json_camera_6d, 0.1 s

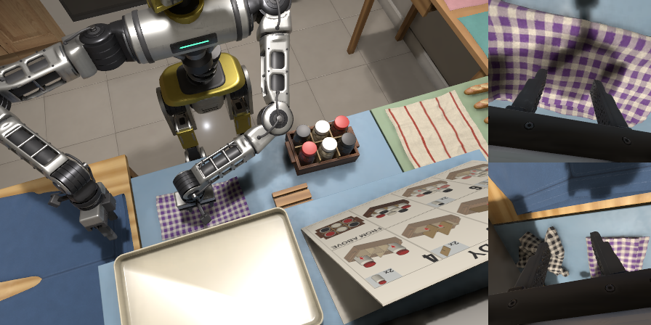R -358 172 863, 13 67 73, -25 -69 67, 54. L -140 139 1027, 4 39 92, -96 25 -7, 58. Base. Camera 1849, -4 -39 -92
{"right": {"position": [-0.358, 0.172, 0.863], "rotation": [-0.959, 0.273, -0.075, -0.250, -0.694, 0.675], "gripper": 0.054}, "left": {"position": [-0.140, 0.139, 1.027], "rotation": [0.260, 0.885, -0.386, -0.965, 0.254, -0.067], "gripper": 0.058}, "base": [0.000, 0.000, 0.000]}

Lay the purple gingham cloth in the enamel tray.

{"right": {"position": [-0.358, 0.172, 0.863], "rotation": [-0.959, 0.273, -0.075, -0.250, -0.694, 0.675], "gripper": 0.054}, "left": {"position": [-0.139, 0.144, 1.040], "rotation": [0.251, 0.884, -0.394, -0.967, 0.246, -0.065], "gripper": 0.058}, "base": [0.000, 0.000, 0.000]}
